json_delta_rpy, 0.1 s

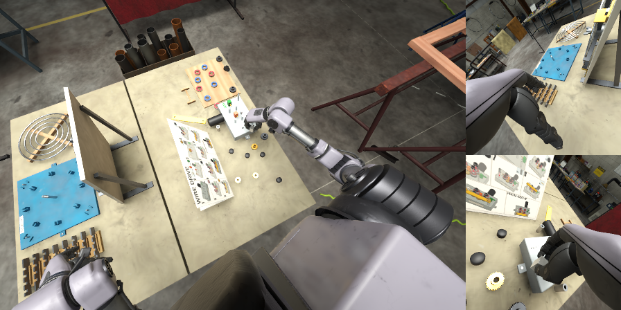R 428 -368 115, 0 0 -100, 88 47 0, 13, tips 15 32 124, 22 60 125, 5 59 125, -12 43 56, -28 40 51. L 380 394 288, 0 0 -100, -78 -63 0, 96, tips 15 12 123, 26 -105 124, 5 -106 125, -16 -106 122, -40 -102 103. Base. Camera 199 -34 842, 24 -21 -95, -66 -75 0

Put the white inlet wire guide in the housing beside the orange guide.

{"right": {"position": {"x": 4.2, "y": 1.5, "z": 0.8}, "rotation": {"roll": 0.1, "pitch": 0.2, "yaw": 3.9}, "grip": 0.00}}
